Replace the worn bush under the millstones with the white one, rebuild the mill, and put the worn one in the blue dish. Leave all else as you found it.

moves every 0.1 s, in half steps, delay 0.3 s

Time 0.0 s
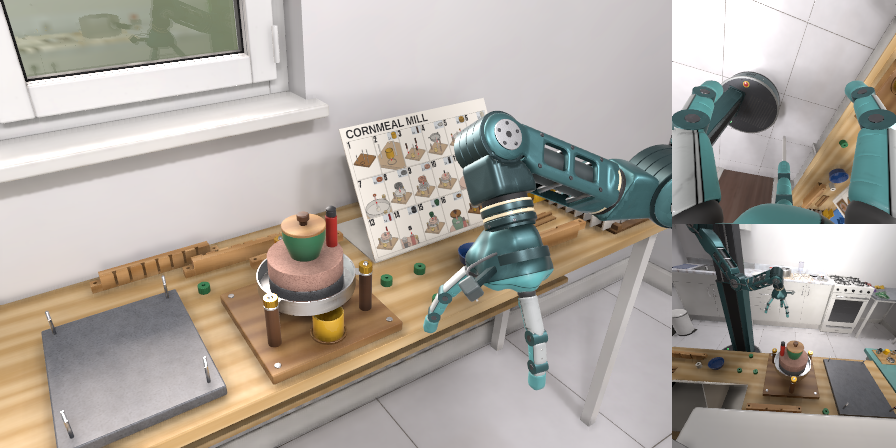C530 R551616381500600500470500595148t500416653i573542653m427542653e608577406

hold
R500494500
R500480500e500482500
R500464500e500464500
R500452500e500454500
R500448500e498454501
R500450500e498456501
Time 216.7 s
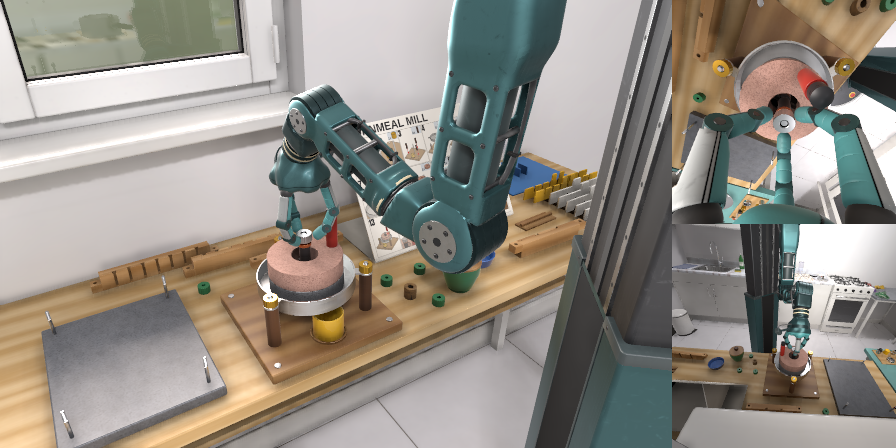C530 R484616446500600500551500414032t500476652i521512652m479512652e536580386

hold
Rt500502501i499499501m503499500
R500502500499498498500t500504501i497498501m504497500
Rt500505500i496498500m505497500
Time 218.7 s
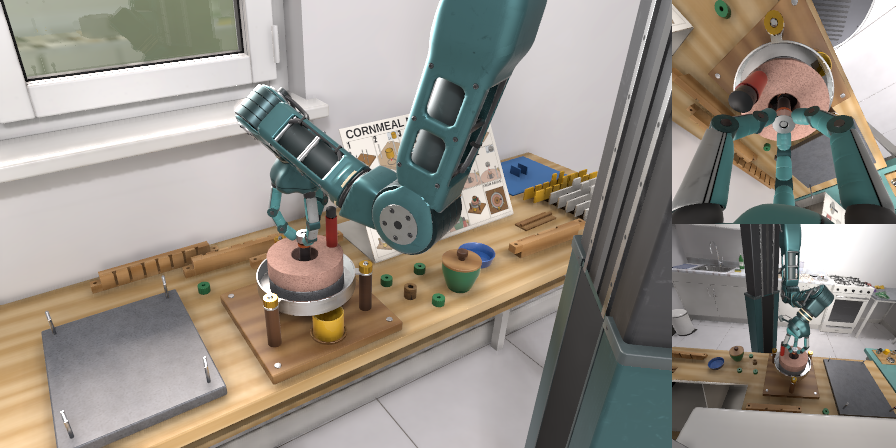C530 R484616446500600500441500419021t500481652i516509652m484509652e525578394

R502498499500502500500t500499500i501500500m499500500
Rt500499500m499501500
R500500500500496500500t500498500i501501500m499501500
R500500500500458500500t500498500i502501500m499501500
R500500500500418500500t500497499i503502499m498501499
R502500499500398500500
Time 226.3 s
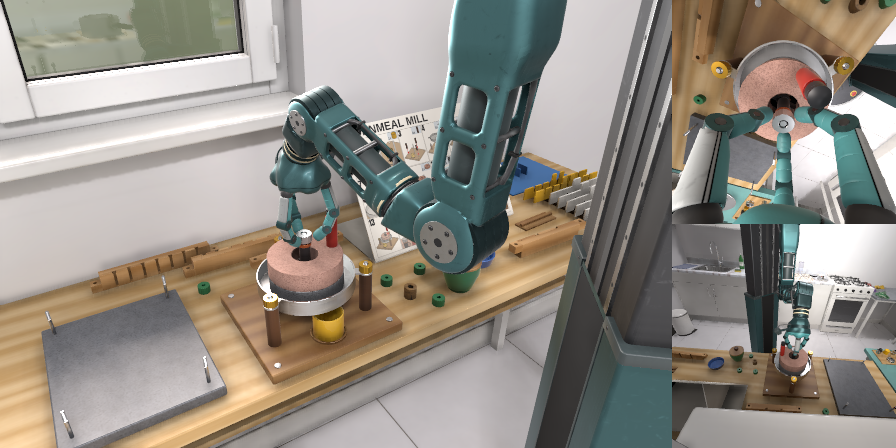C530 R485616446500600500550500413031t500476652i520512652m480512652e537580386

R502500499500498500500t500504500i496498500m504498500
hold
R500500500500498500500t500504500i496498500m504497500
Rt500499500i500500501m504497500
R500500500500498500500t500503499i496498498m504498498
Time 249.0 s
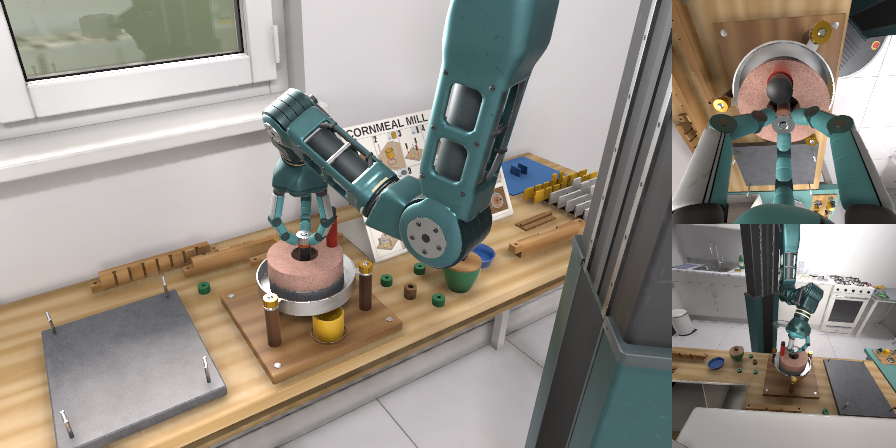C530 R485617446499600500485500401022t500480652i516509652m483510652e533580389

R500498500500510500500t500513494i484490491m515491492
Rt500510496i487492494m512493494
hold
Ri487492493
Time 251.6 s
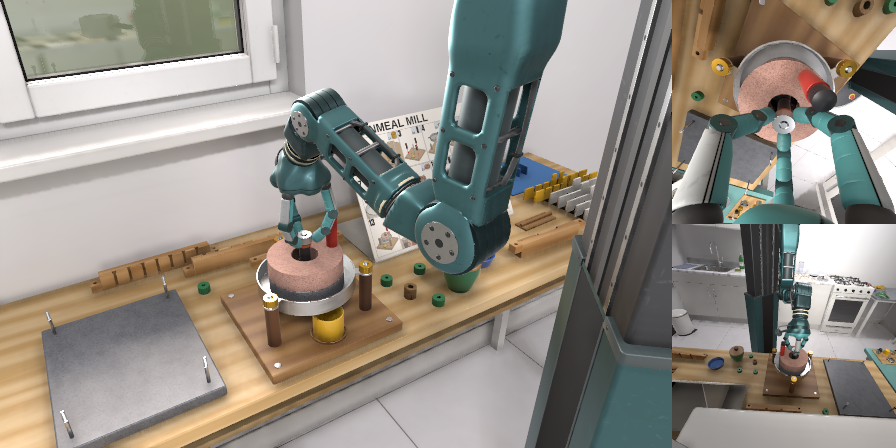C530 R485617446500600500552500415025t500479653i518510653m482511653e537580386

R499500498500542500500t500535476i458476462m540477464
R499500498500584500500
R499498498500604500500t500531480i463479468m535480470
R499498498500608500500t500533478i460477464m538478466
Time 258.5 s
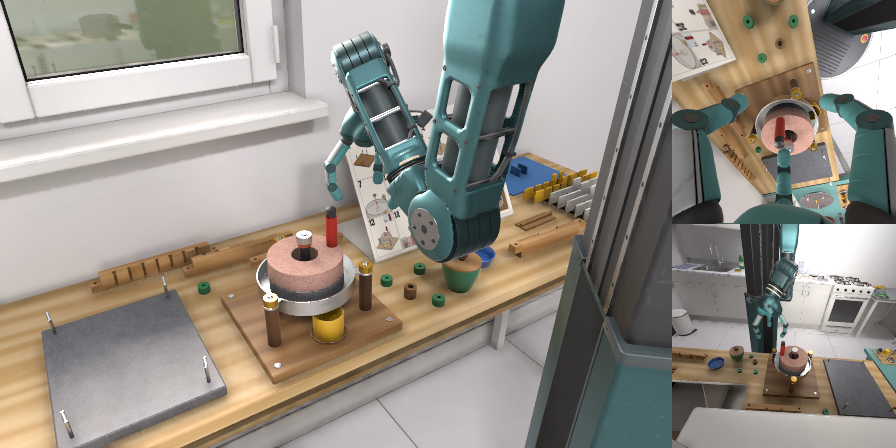C530 R516601455499600500465499406094t500445653i548528653m452527652e535580391

R592560524502520499500
R591562525502520499500
R588562524501520497500
R586562525501520497500
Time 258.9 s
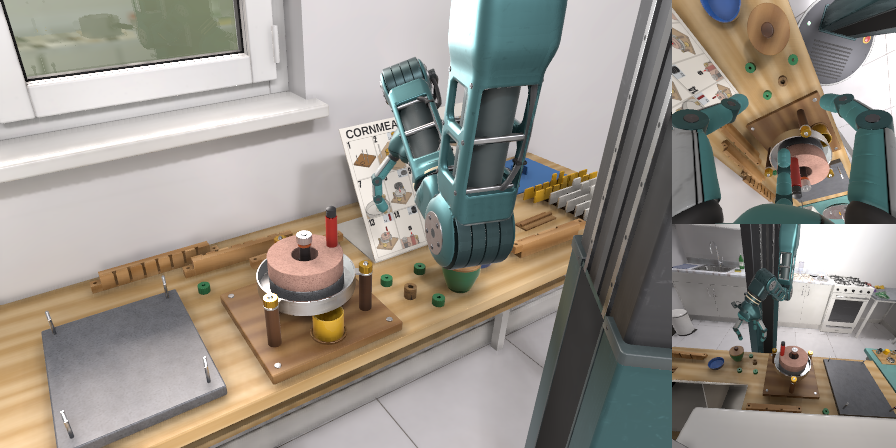C530 R536612461500600500451499413094t500445653i548528653m452527652e539580386

R580564521502520499500
R554556515502516499500
R525546507501510497500
R506528504501506497500
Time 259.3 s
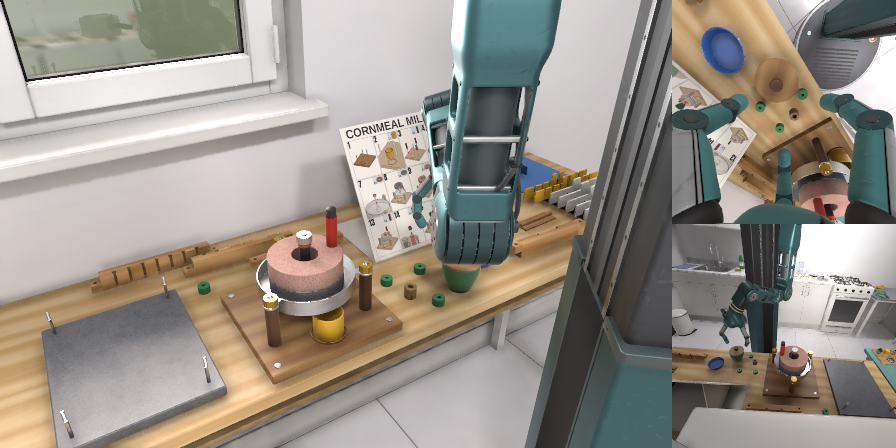C530 R555625466499600500439499421094t500445653i548528653m452527652e540580387

R501514502
hold
hold
hold
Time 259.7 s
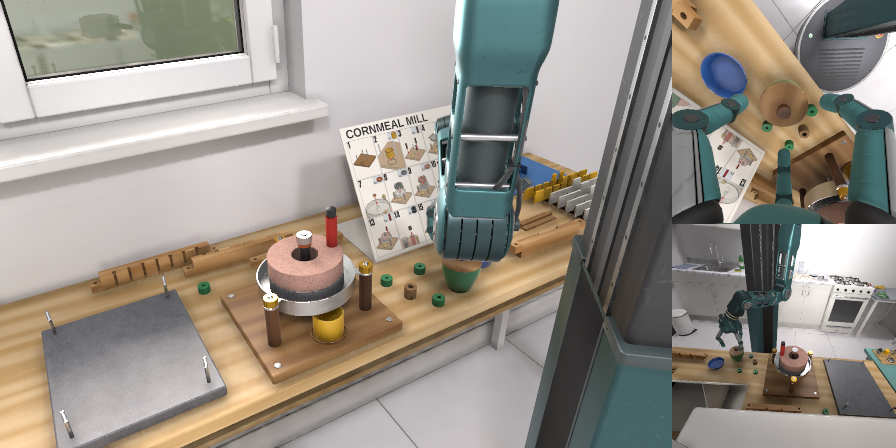C530 R561633468500600500433500425094t500445653i548528653m452527652e541580389

R498522501
R497544499
R499554498
R500554500
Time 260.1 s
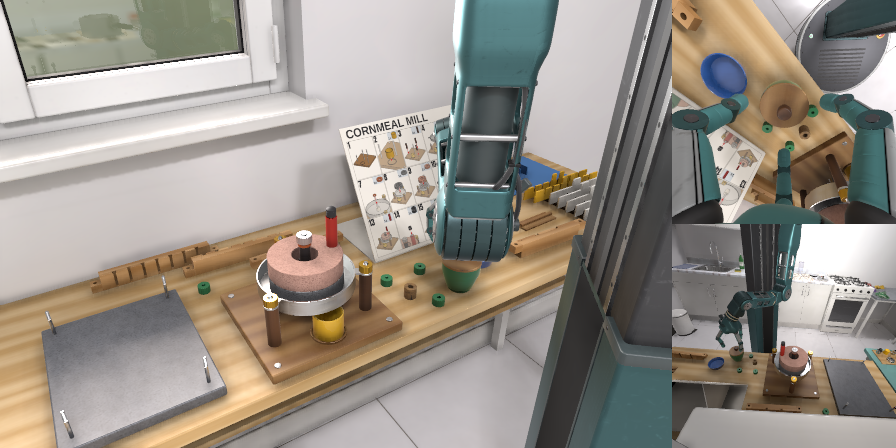C530 R561634468500600500433500425094t500445653i548528653m452527652e541580389

R500546500
R500532500
R500516500
hold
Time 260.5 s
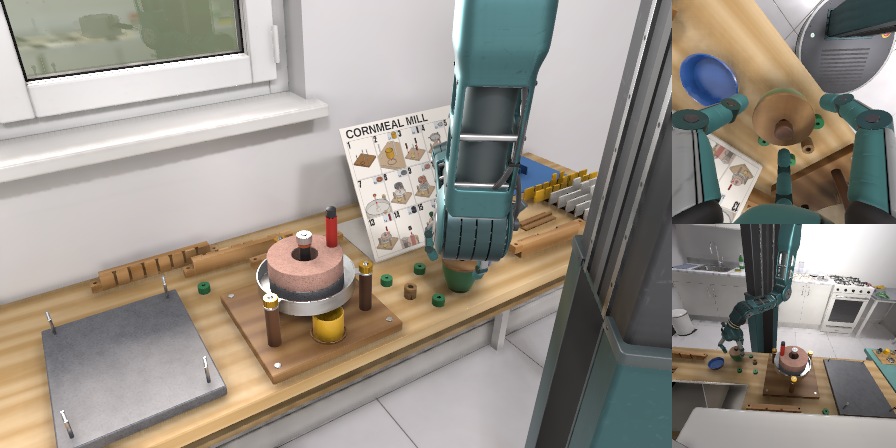C530 R560647468500600500433500425094t500445653i548528653m452527652e541580389

hold
hold
Rt500505500i496498500m505497500
hold
Rt500505500
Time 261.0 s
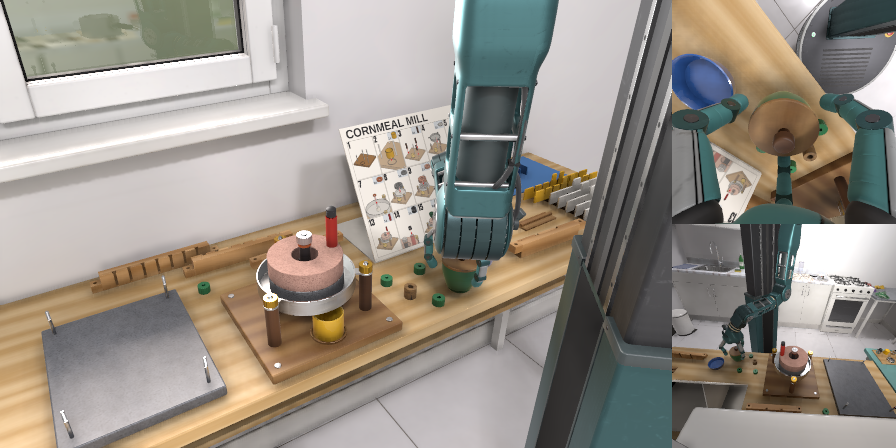C530 R560649468500600500433500425094t500445653i548528653m452527652e541580390

Rt500505500i496498500m504497500
Rt500505500i496498500m504498500
Rt500505500i496498500m504498500
Rt500505500i496497500m504498500
Rt500505500i495497500m504498500
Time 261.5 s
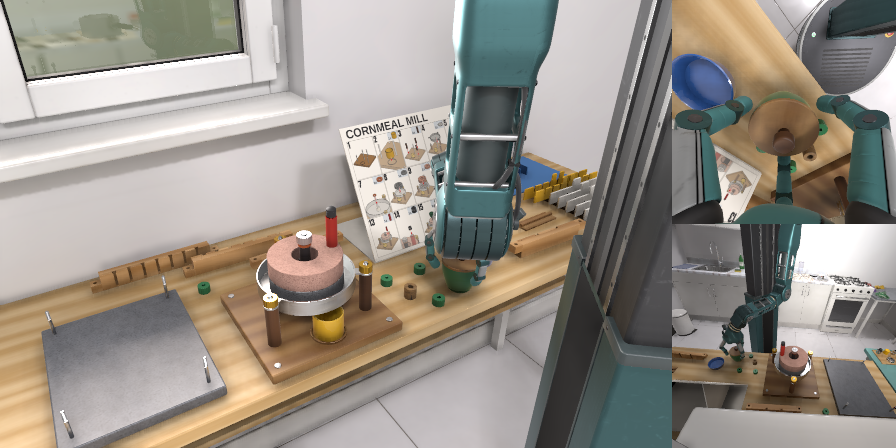C530 R560649468500600500433500425083t500451653i544525653m457525652e541580390

Rt500500499m500500501
Rt500499500i495497500
Rt500505499i495497499m505497499
Rt500512498i487493497m514492497
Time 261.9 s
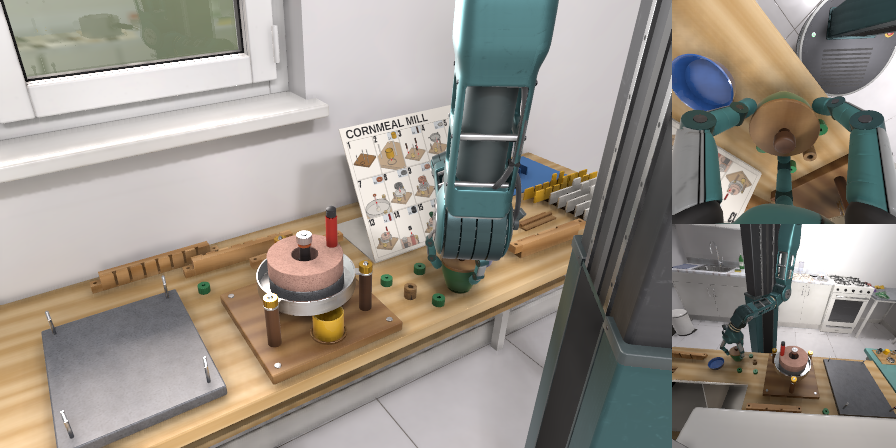C530 R560649468500600500433500425074t500456653i539523653m461523652e541580390

Rt500519496i480489494m522487494
Rt500519496i479488493m523487493
R500488500i479488493
R500466500
R490444498500494500500
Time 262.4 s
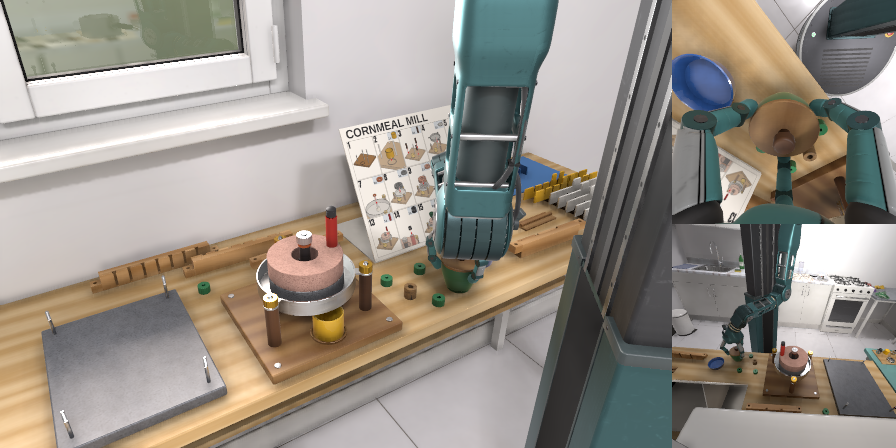C530 R560649468500600500433500425070t500457652i536521652m461522653e541580390

R475424493500486500500
R456416488500482500500
R439416484498480501500
R431418481498480501500
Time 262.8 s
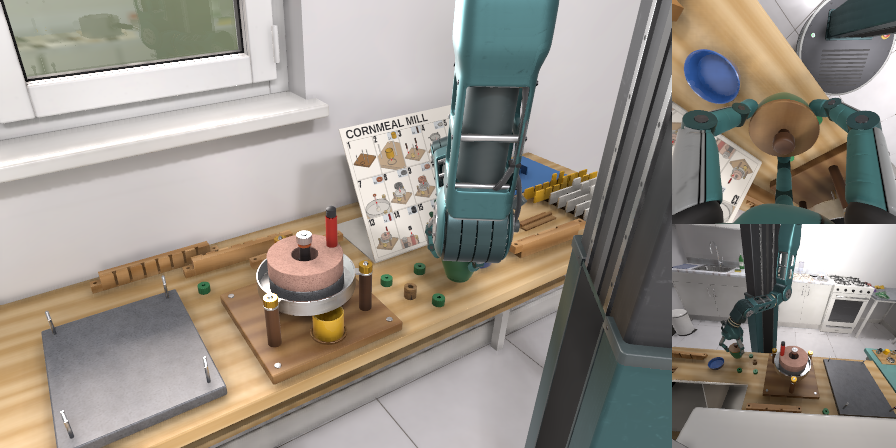C530 R559640467500600500436500423069t500457652i536521652m461522652e541580388

R427418481498480501500
R427420481498478501500
R428420482498478501500
R428420482499480503500
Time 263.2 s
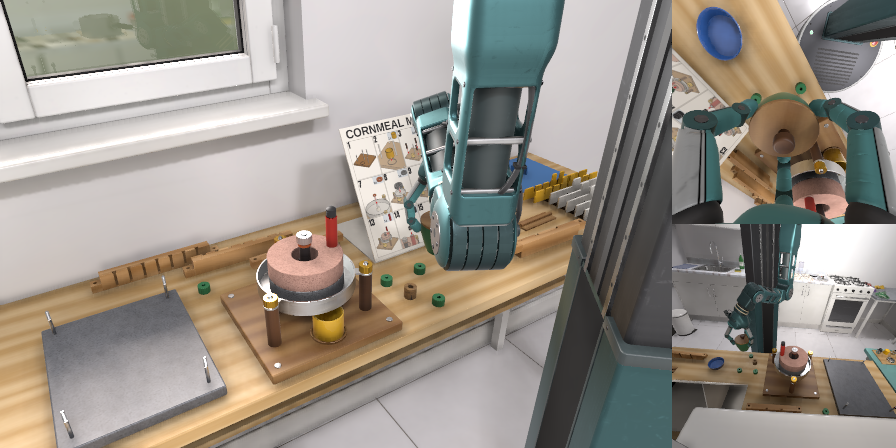C530 R546622463501600501448501415069t500457652i536521652m461522652e540580384

R427418481499480503500
R424422479498478501500
R420428479498478501500
R411438478498478501500
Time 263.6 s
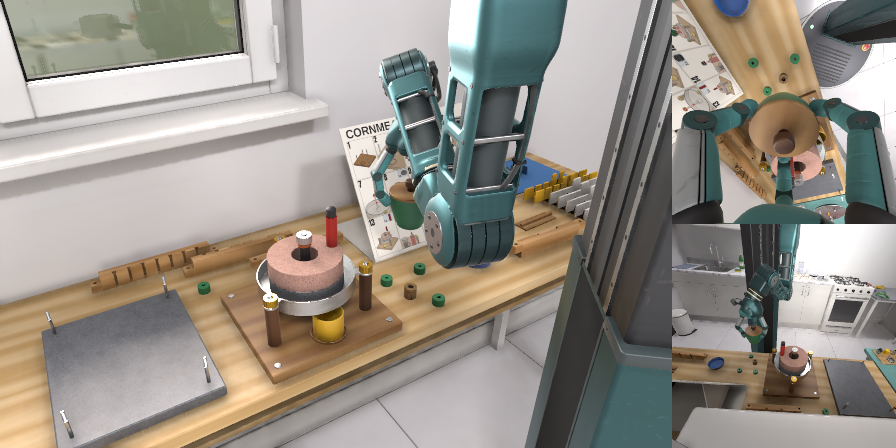C530 R531604459500600501462501408069t500457652i536521652m461522652e539580387

R404452477498478501500
R399470475498478501500
R393486473498478501500
R398508473499478503500
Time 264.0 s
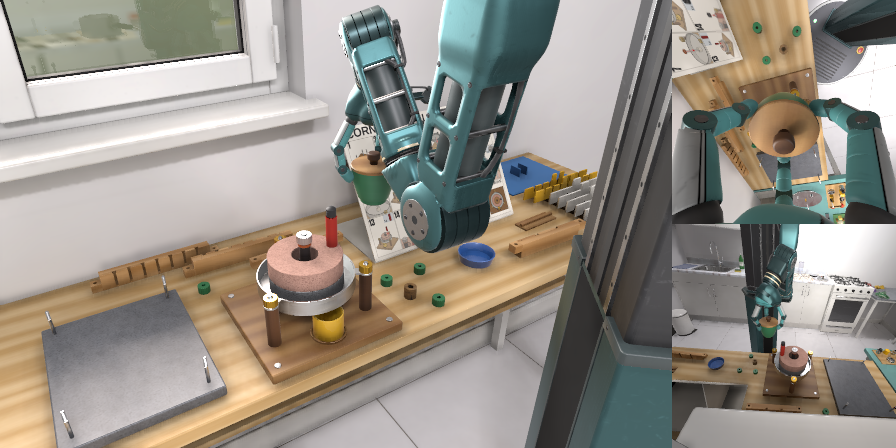C530 R513590454501600501477501403069t500457652i536521652m461522652e533579395

R409534475499476503500
R436552481499478503500
R468552491501484502500
R490538498501490502500
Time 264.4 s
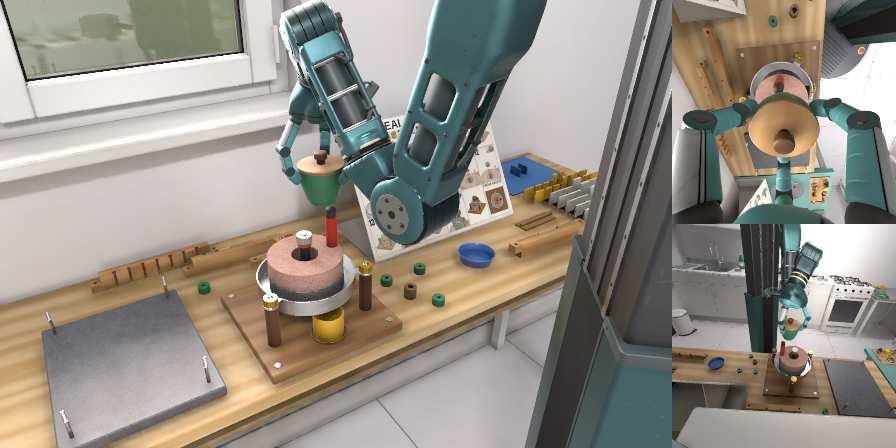C530 R491589448500600500494500400069t500457652i536521652m461522652e524577398

R500522500
R501510502500498500500
Rt500518495i479489493m523488493
Ri479489493m523488493
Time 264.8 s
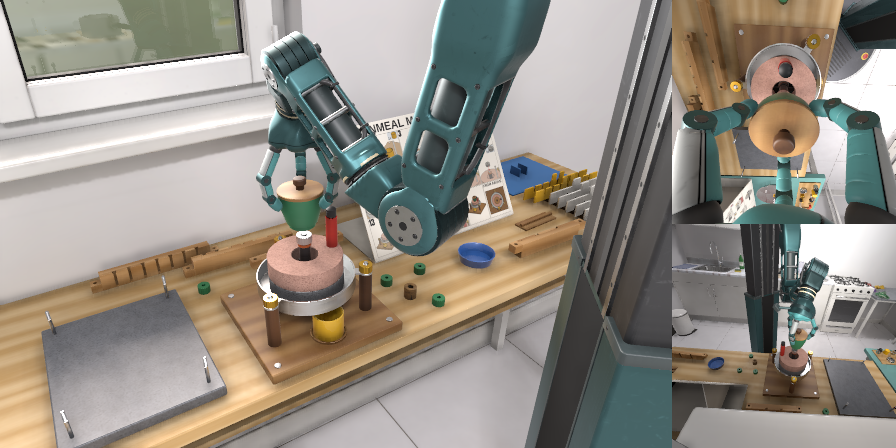C530 R485598446500600500505500400069t500457652i536521652m461522652e527579394

R500500500501500502500i479489493m523488493
Ri479489493m523488493
Ri479489493m523488493
R502506499i479490493m523488493
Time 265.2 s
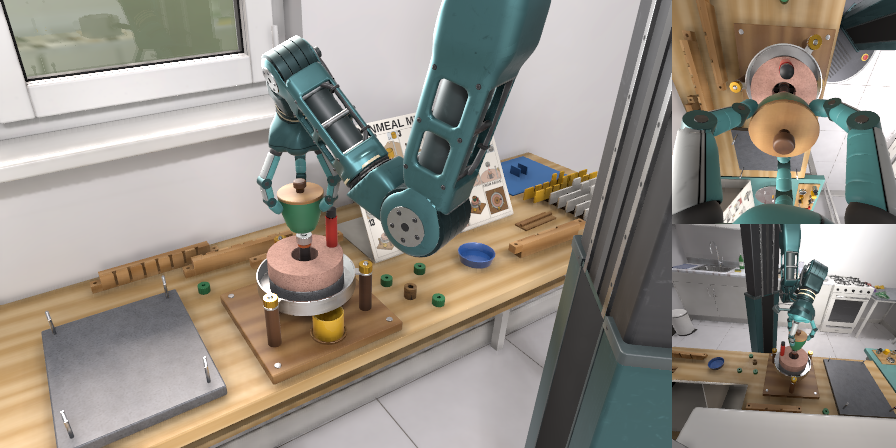C530 R484599446500600500506500400069t500457652i536521652m461522652e527579393

R502518499i479490493m523489493
R503532501i479490493m523489493
R501546502i479490493m523489493
R500552500i479490494m523489494
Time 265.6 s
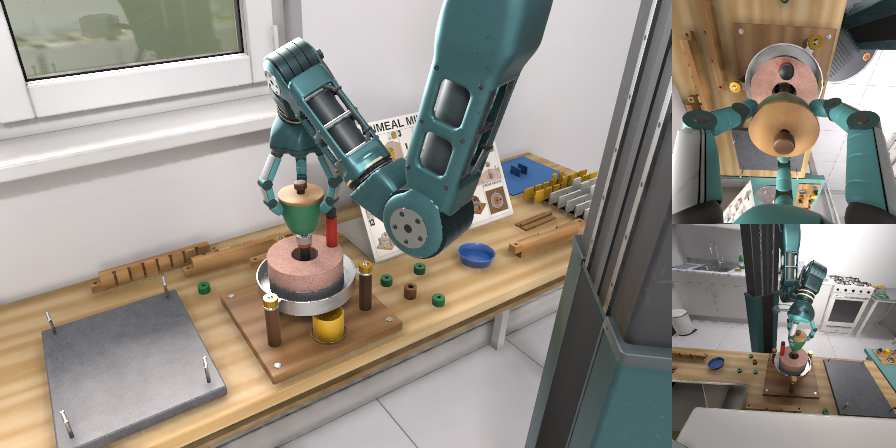C530 R485601446500600500506500400069t500457652i536521652m461522652e529579392

R500546500500500500500i479490494m523489494
R501538497i479490493m523489493
R502526499i479490493m523489493
R500514500i479490493m523489493
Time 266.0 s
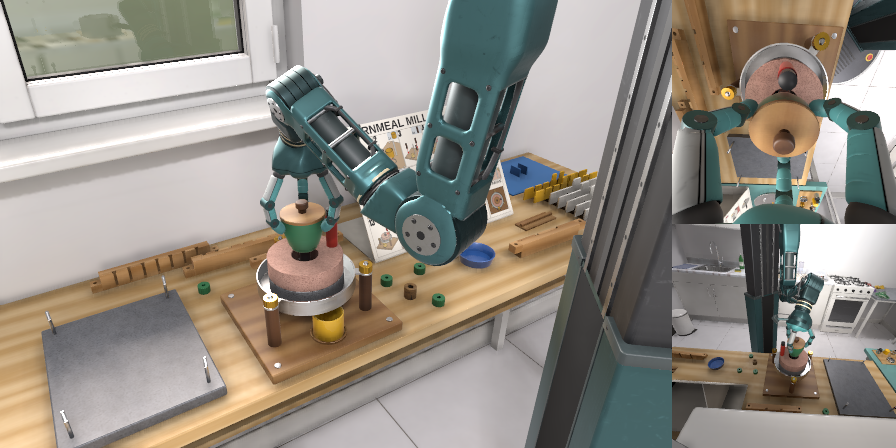C530 R485610446500600500506500400069t500457652i536521652m461522652e531580390

R500506500i479490494m523489494
Ri479490494m523489494
Ri479490494m523489494
Ri479490494m523489494
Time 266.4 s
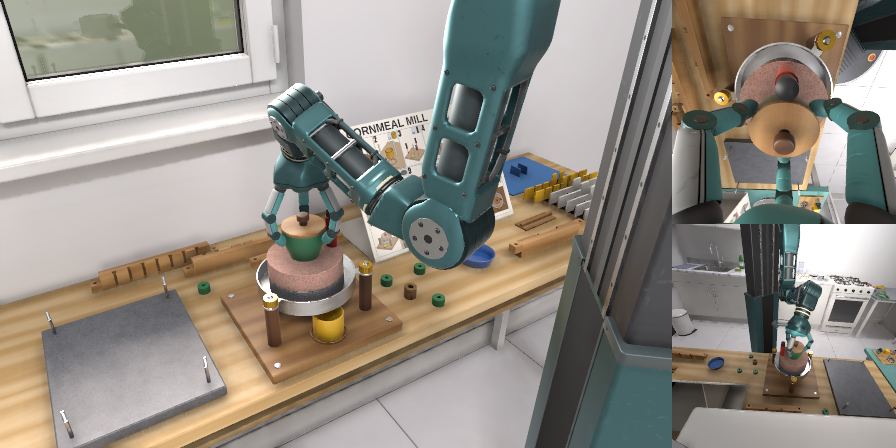C530 R485615446500600500506500400069t500457652i536521652m462522652e533580388

Rt500517496i480491494m522490494
Rt500508498i490495498m511495498
Rt500499500i500500501m500500501
Ri501500500m499500500
Rt500499500i501501500m499501500
Rt500498500i502501500m499501500
R500500500500502500500t500497500i503501500m498501500
Rt500491500i508505500m493504500
R500498500500500500500t500493500
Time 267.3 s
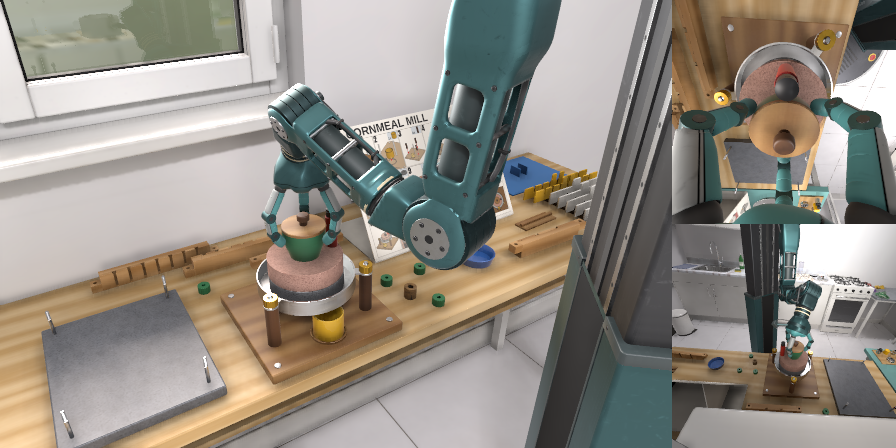C530 R485615446500600500506500400074t500455652i538522653m459523653e533580388

R500490500500498500500m496502500
R500474500
R500464500
R500464500
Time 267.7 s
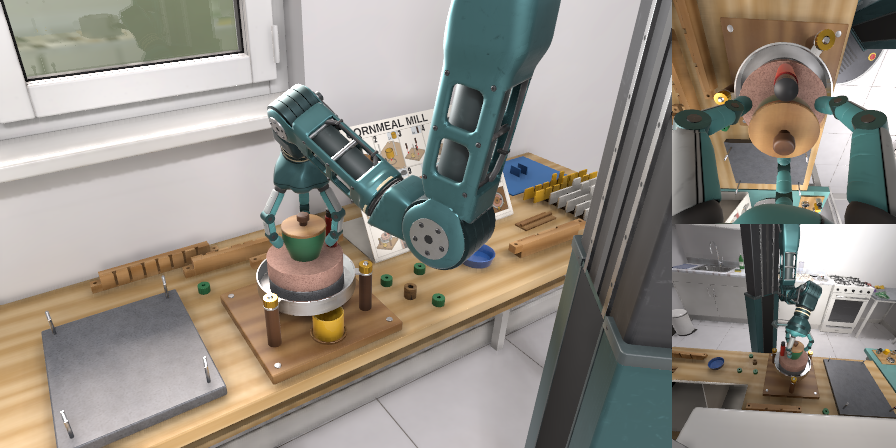C530 R485615446500600500505500400087t500448652i544525653m455526653e533580388

R500474500
hold
hold
R500496500t500501500i499500500
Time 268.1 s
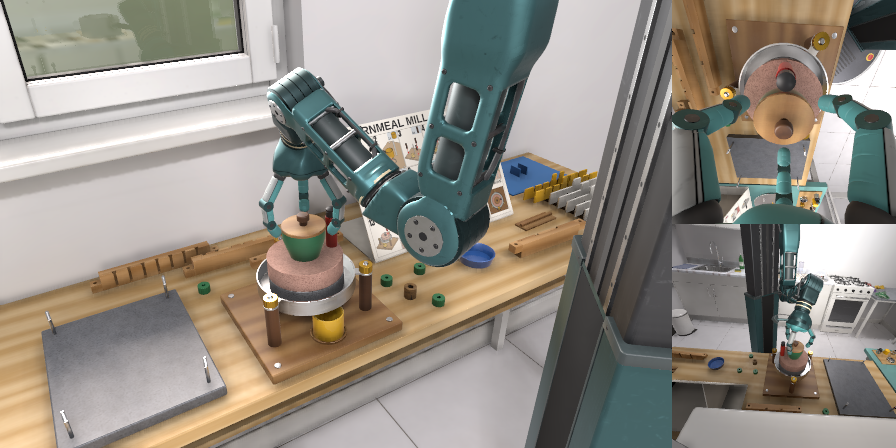C530 R485609446500600500506500400090t500447652i546527653m454527653e532580390

R498474501500502500500t500507500i495497500m505497500
R504454505500504500500t500512500i490494500m510494500
R528456525500510500500t500512500i490494500m510494500
R555468549500518500500t500512500i490494500m510494500
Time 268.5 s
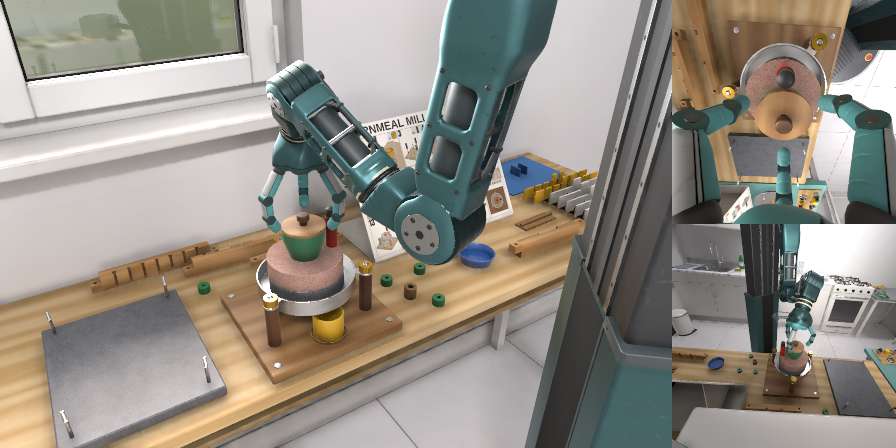C530 R485606446500600500505500400090t500448652i546527653m454527653e530579391

R574486563500520500500t500512500i489494500m511494500
R583506563499520498500t500512500i489494500m511494500
R585528554499522498500t500510500i489494500m511494500
R581548538500522500500t500504499i495497498m506497498
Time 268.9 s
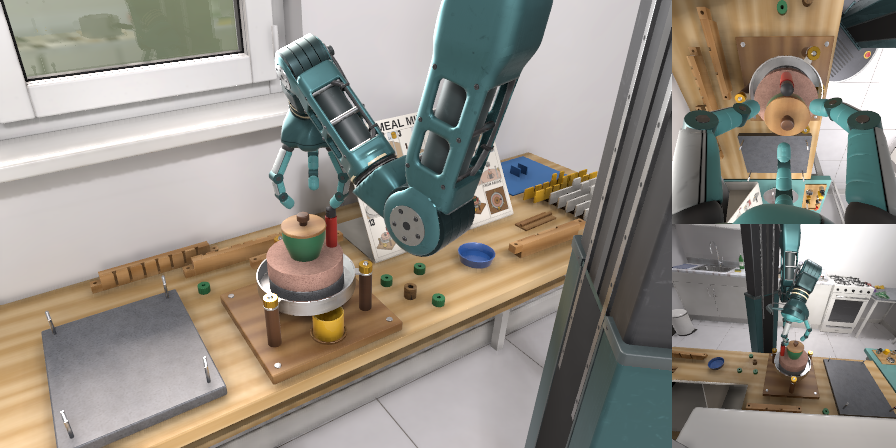C530 R493598453499600501496501400062t500462652i535520653m465520653e529579396

R572570518502522499500t500501500i499499500m502499500
R564584502502522499500t500501500i498499499m503498499
R557590491502520499500t500508498i490494497m510494497
R556592488502518499500t500501500i499500500m501499500
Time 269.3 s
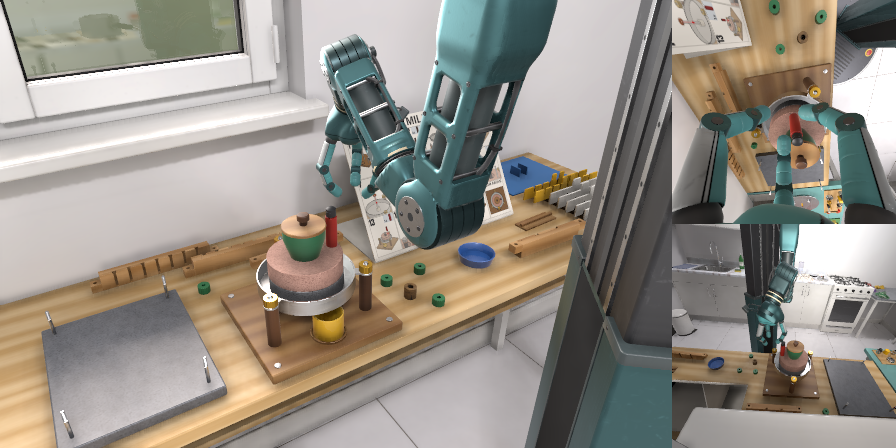C530 R509604463499600499482499402039t500473652i524514652m475514653e533579396

R556592488502518499500t500502499i497499499m503498499
R556592490502520499500t500497502i503502502m496502502
R554592490501520497500t500498501
R546588490501518497500
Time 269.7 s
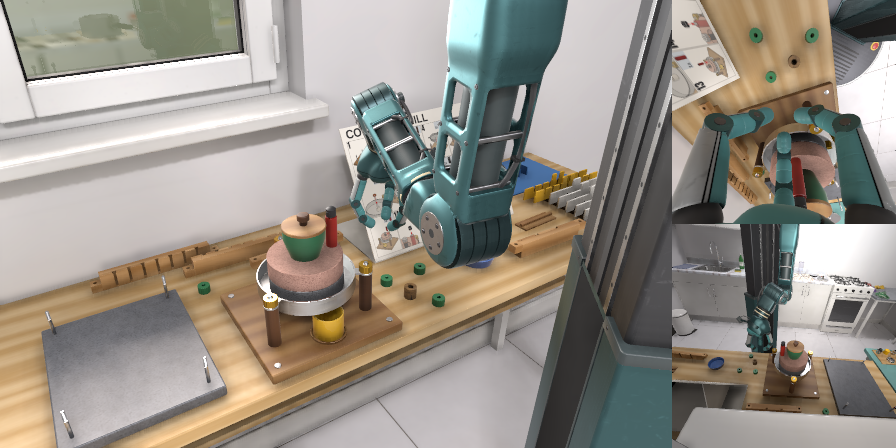C530 R522623463499600499467499406027t500478651i519511650m481511651e539580386

R530570494502514499500
R514548496502510499500
R504526498
R500512500500502500500
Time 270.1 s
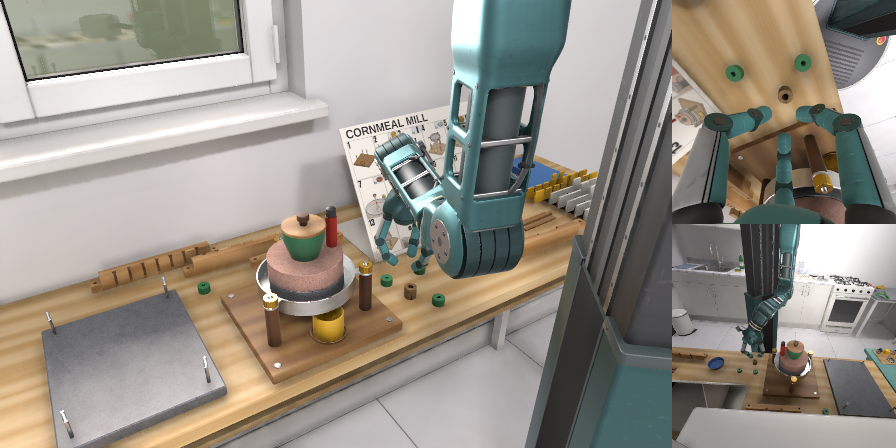C530 R533642461500600500454500411034t500474652i522513652m478513652e540580381

hold
hold
R500500500
hold
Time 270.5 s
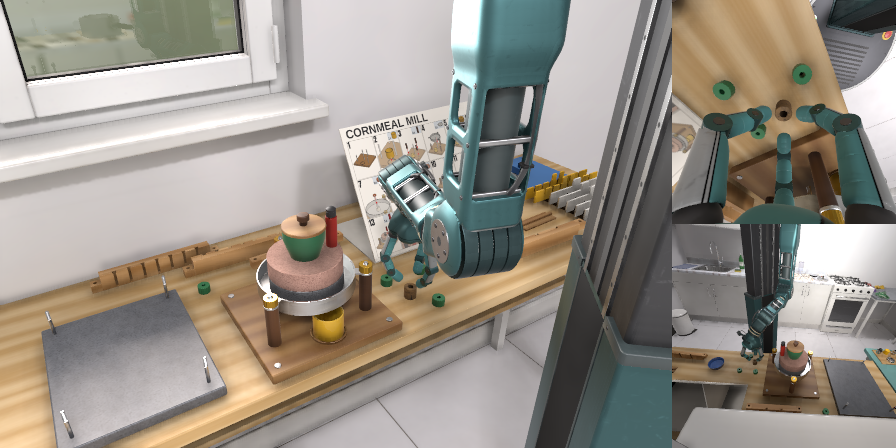C530 R535649460500600500450500414035t500474652i522513652m478513653e540580382

R500504500
R498520501
R498538501
R498542501
R498532501
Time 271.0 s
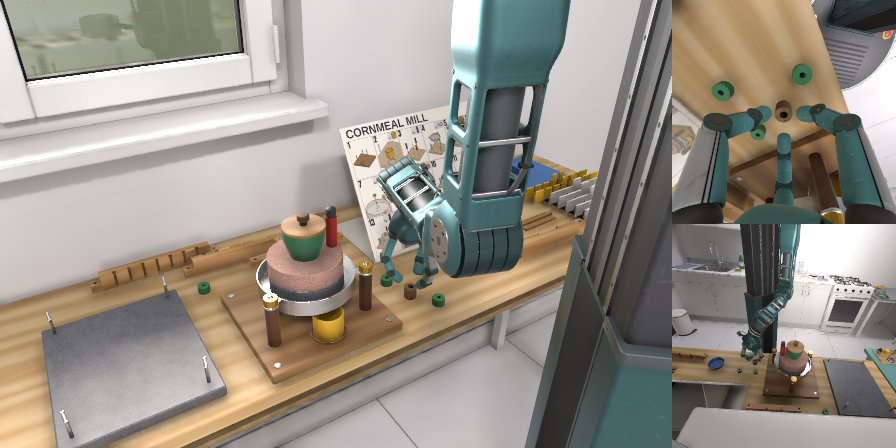C530 R535650461500600500450500414035t500474652i522513652m478513653e540580382

R499518498
hold
hold
hold
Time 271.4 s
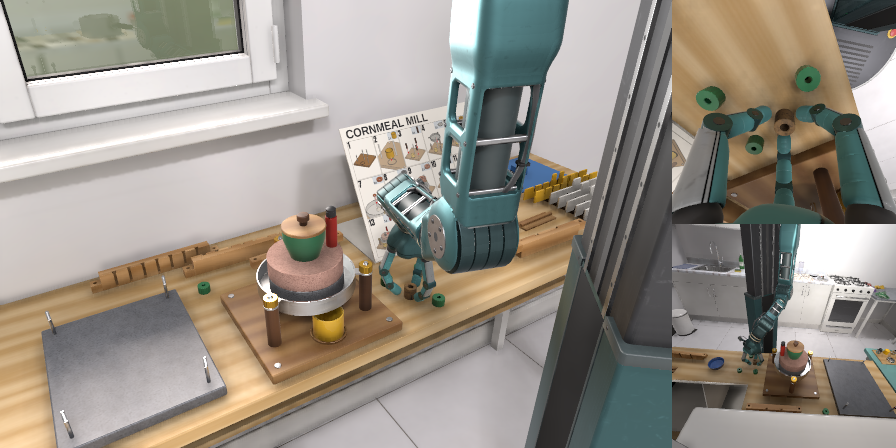C530 R535658461500600500450500414035t500474652i522513652m478513653e540580384

Rt500503500i498499500m503499500
Rt500505500i496498500m504497500
Rt500505500
Rt500505500i496498500m505497500
R500500500t500505500i496498500m505497500
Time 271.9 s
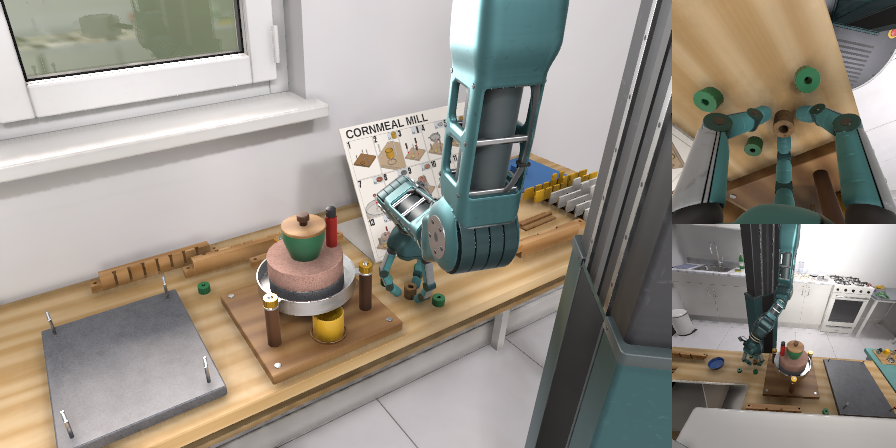C530 R535658461500600500450500414034t500475652i522513652m478513653e540580384

Rt500505500i496498500
Rt500500499i498499500m501500500
Rt500505498i494496497m507496497
Rt500509495i488493493m513492492
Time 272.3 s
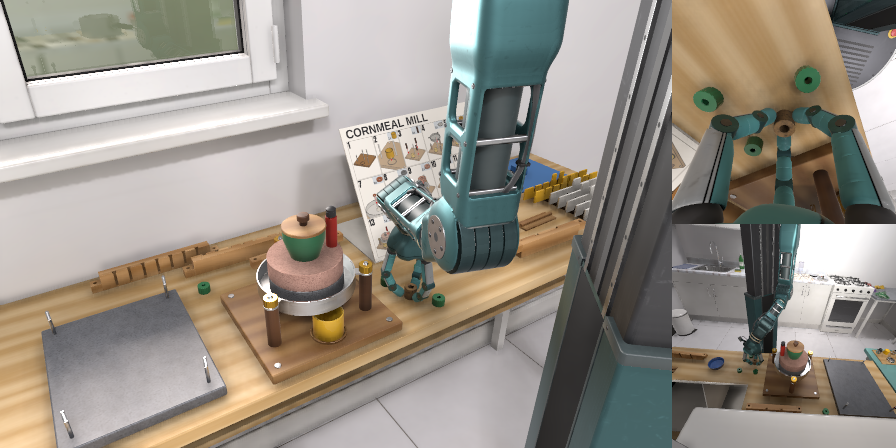C530 R535658461500600500450500414022t500482653i517510653m484509653e540580384

Rt500512495i486492492m515491491
R500498500t500509496i489494494m512493493
R500486500m511494494
R501470502
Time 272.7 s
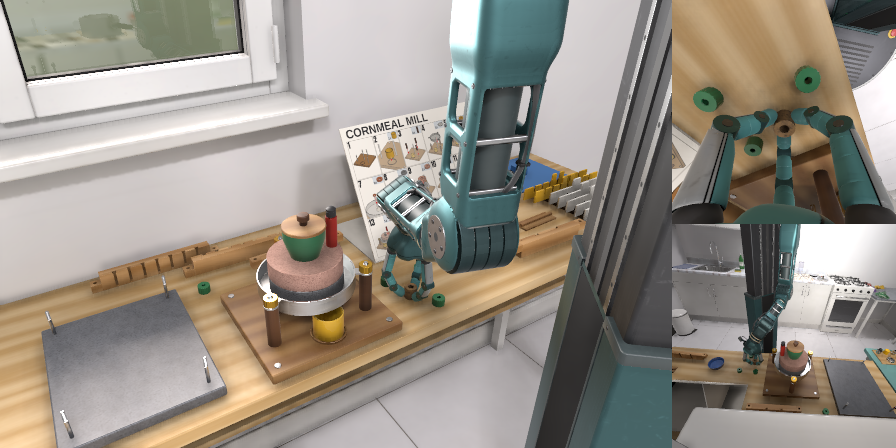C530 R535658461500600500450500414019t500482652i516509652m485509652e540580384

R506454504500502500500
R515446511500506500500
R541456531500510500500
R565474551500512500500
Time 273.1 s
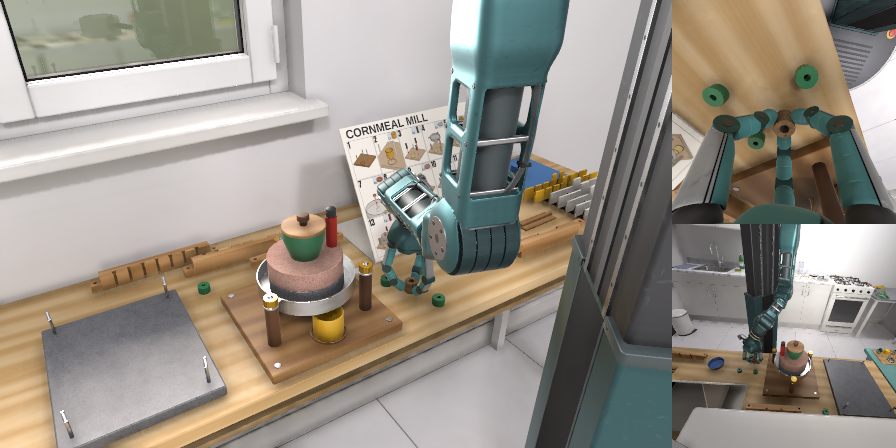C530 R535654461500600500449500414019t500482652i516509652m485509652e540580383

R577484559500512500500
R577484561499512498500t500509496i489493494m512493494
R577484559499512498500t500511495i487492493m513492493
R577484559500512500500t500512494i486491492m515491491
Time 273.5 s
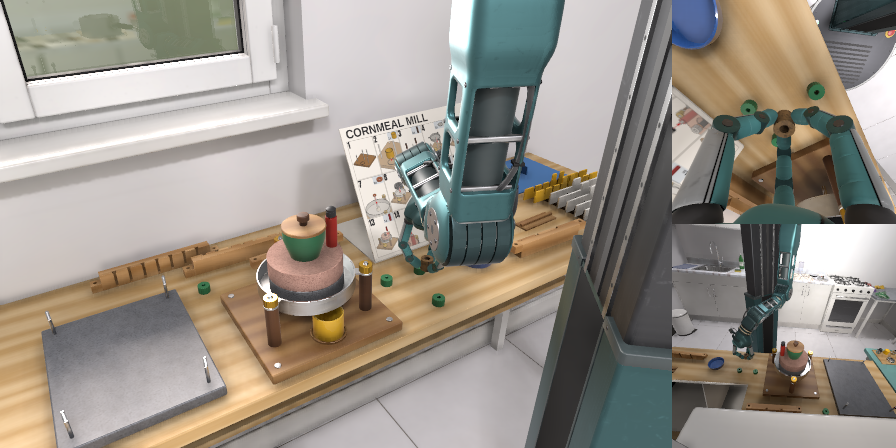C530 R545646469500600500443500418019t500482652i516509652m485509652e540580387

R576484557502512499500i485491492m516491491
R573486556501512497500
R563496547499512498500
R548508538500510500500
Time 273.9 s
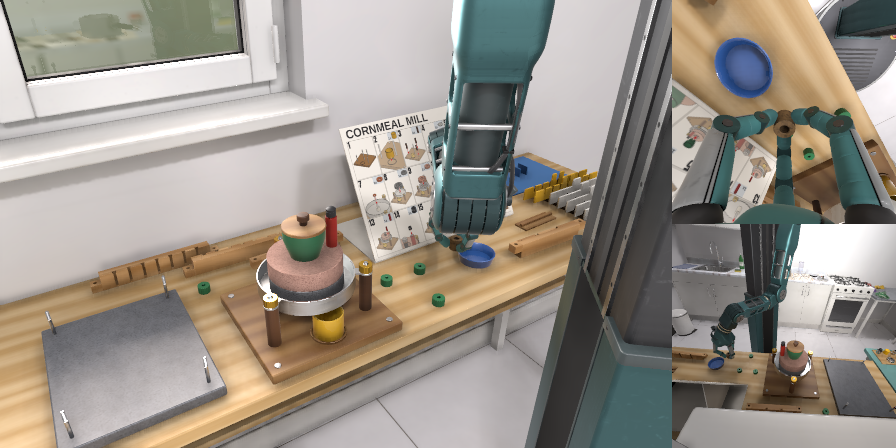C530 R562643482499600500436499423019t500483652i516509652m485509652e542578402

R526516522502508499500
R509518507
R502514499t500510496i487492493m513492493
R499508498t500508497i490494495m511493495
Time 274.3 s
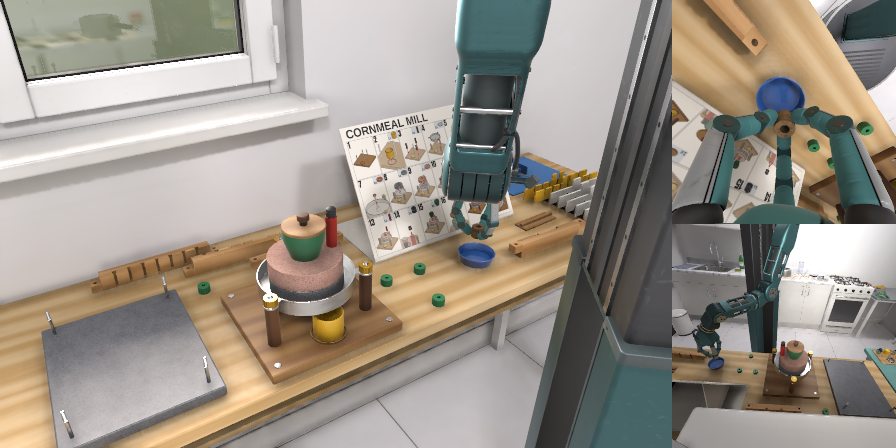C530 R574643492499600500429499429019t500483652i516509652m485509652e548573416

R500502500500502500500
hold
Rm511493494
hold
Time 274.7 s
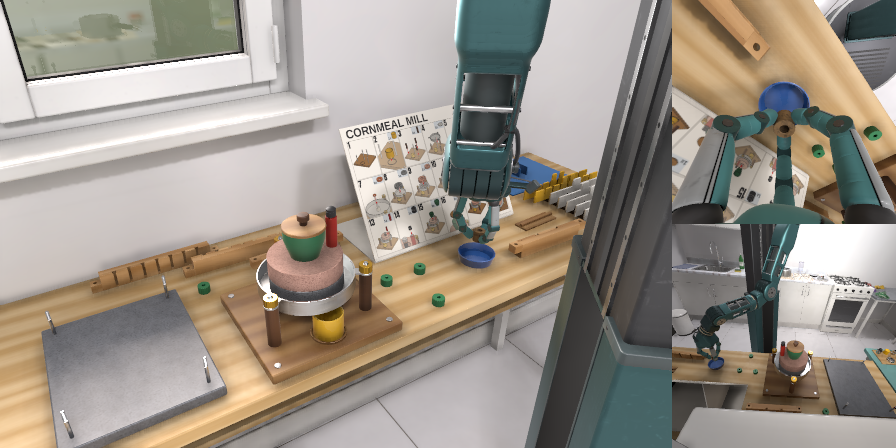C530 R574645492500600500429500430019t500482652i516509652m485509652e548573417

R500502500
R500514500
R500526500
R500534500
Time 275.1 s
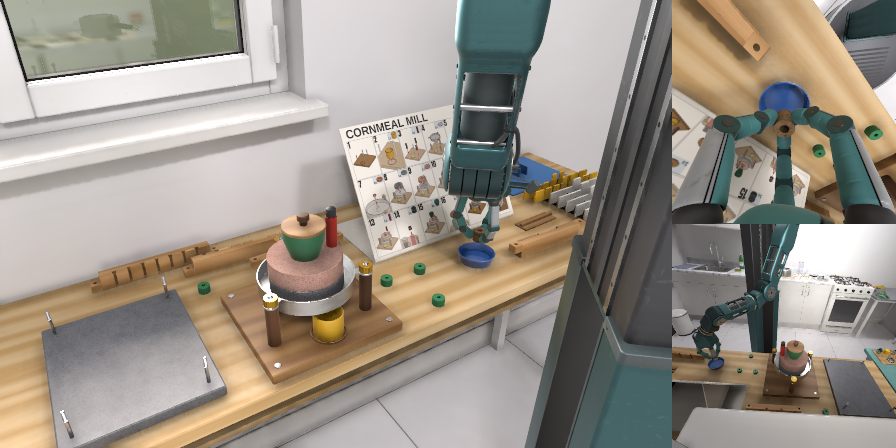C530 R575646492500600500429500430019t500482652i516509652m485509652e548573417

R498538501
R500534500
R500526500
R500518500
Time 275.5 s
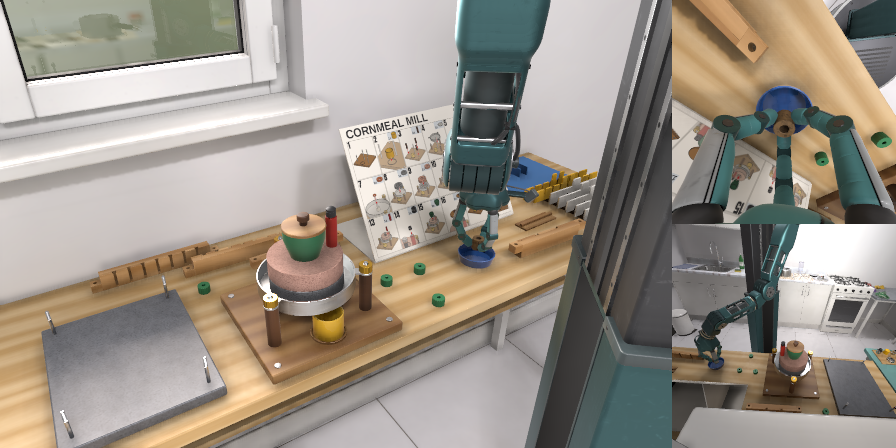C530 R575652492500600500429500430019t500482652i516509652m485509652e548572419

R499512498
R500506500
hold
hold
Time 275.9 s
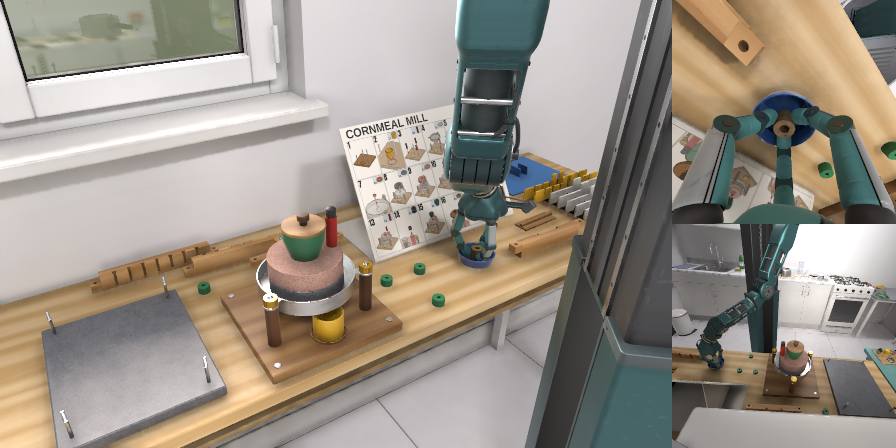C530 R574657492500600500429500430019t500482652i516509652m485509652e549570422

Rt500507497i492495496m508495496
Rt500502499i497498499m503498499
Rt500499500i501500500m499500500
Rt500499500i501501500m499501500
Rt500498500i502501500m498501500
Rt500498500i502501500m498501500
Rt500497500i503502500m497502500
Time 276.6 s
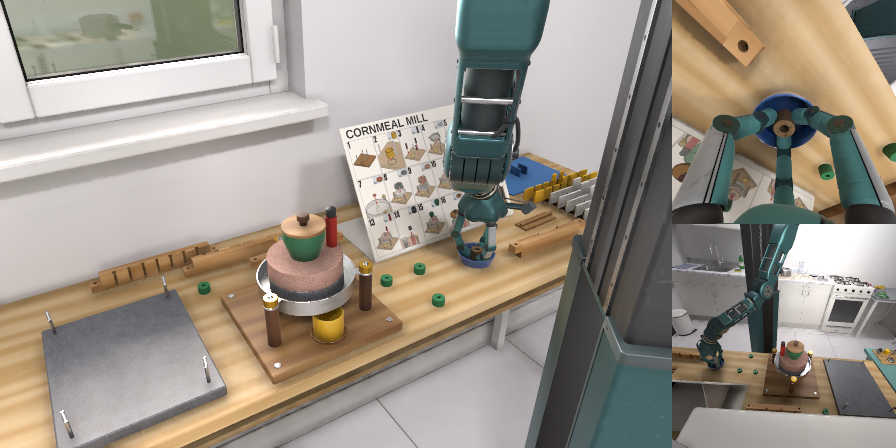C530 R574657492500600500429500430021t500481653i517510652m484509653e549570422

R499498498i504502500m496502500
R499484498
R500468500i504502501m496502501
R500450500i501500500m498501500
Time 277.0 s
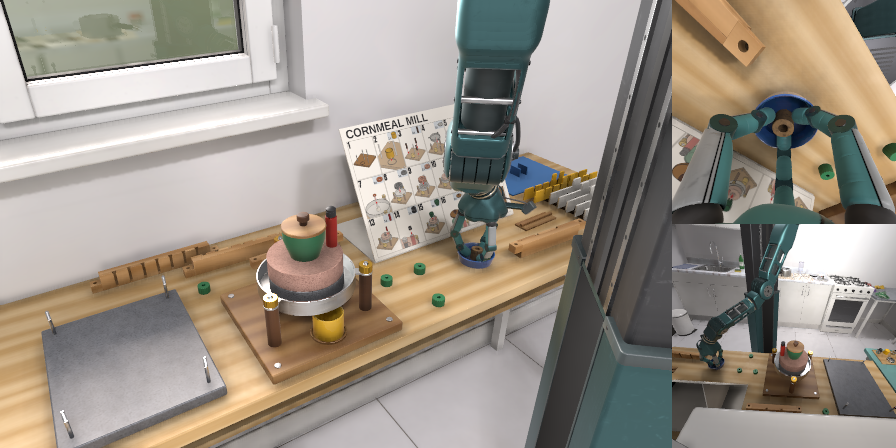C530 R574657492500600500429500430024t500478653i517510652m484509652e549570422

R499438498
R497432493i499499500
R496428486
R495426483m501500500
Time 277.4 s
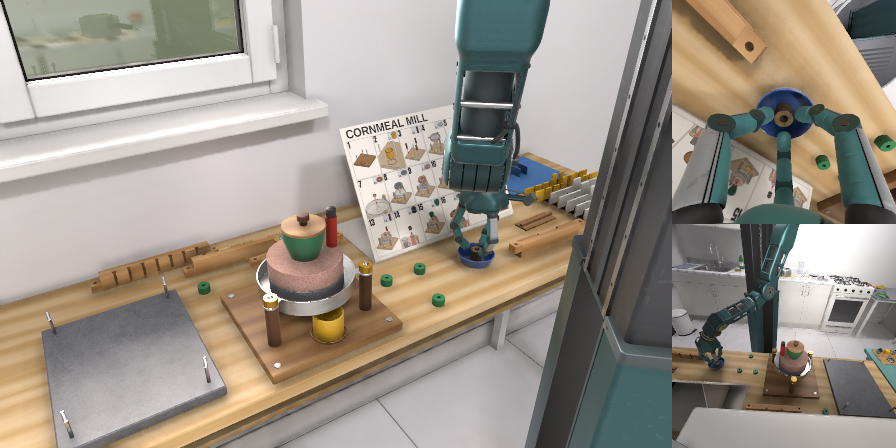C530 R574651492500600500428500430031t500477653i521512652m480512653e548572419

R496430484
R495444489
R496460491
R498476494
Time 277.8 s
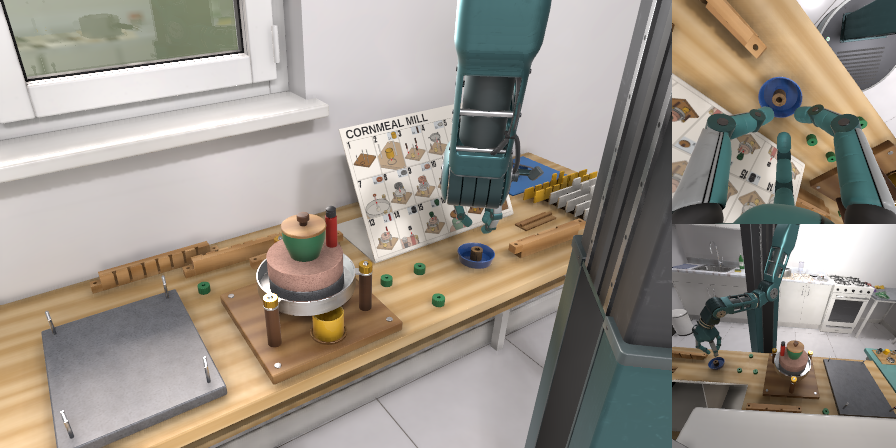C530 R574633489500600501429500430030t500477653i520512652m479512652e546575412

R499486498
hold
hold
hold
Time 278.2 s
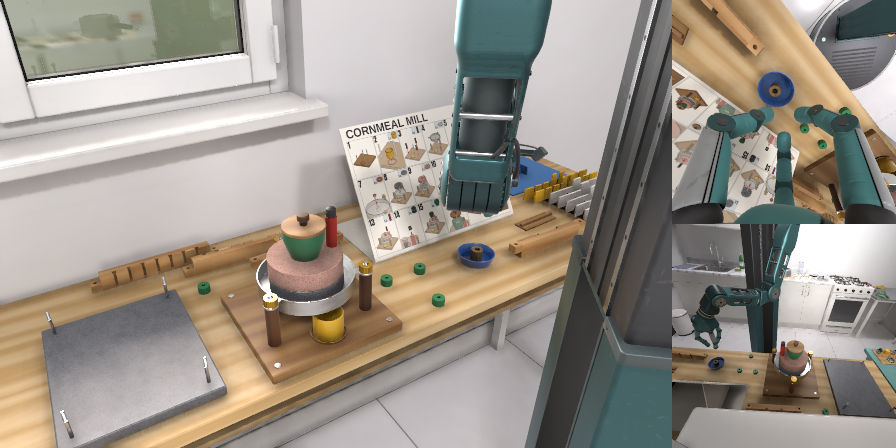C530 R573626487500600500428500430029t500477653i520511652m480512652e546575411

hold
hold
hold
hold
